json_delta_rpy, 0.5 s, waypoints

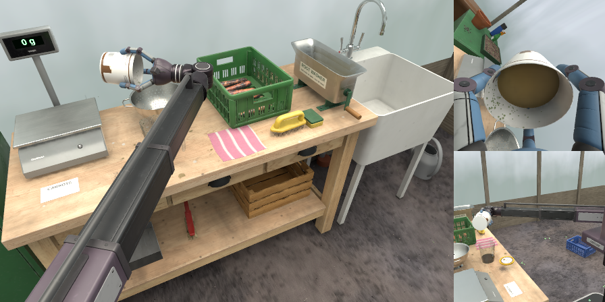R 406 890 1244, -87 49 9, 46 73 50, 99, tips 0 -59 147, 50 27 147, -49 26 146. Camera 315 -136 1720, 29 70 -65, 91 -41 -3

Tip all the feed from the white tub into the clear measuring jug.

{"arm": {"position": {"x": -51.0, "y": -23.3, "z": -60.5}, "rotation": {"roll": -7.0, "pitch": -12.5, "yaw": 1.2}, "grip": 0.59, "thumb": {"thumb_x": -1.0, "thumb_y": 10.1, "thumb_z": 0.0}, "index": {"index_x": -15.0, "index_y": -8.2, "index_z": -1.0}, "middle": {"middle_x": 19.2, "middle_y": -4.9, "middle_z": -1.7}}}
